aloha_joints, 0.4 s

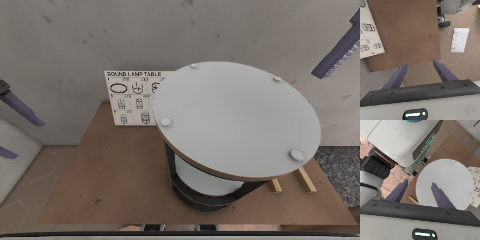R joints 135 51 -78 108 151 -109 -41, 236 -172 1174, -14 24 -96, 86 52 0, 80. L joints 85 86 -68 116 97 -106 -62, 347 421 932, 0 0 -100, -100 4 0, 90. Torso joints 278. Base. Head 0 50. Camera 147 0 1242, 64 0 -77, 0 -100 0
[1.490, 1.502, -1.187, 2.018, 1.700, -1.850, -1.082, 0.70, 2.362, 0.893, -1.355, 1.887, 2.631, -1.911, -0.717, 0.63, 0.278, 0.000, 0.000, 0.000, -0.001, 0.872]

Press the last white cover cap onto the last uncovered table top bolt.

done
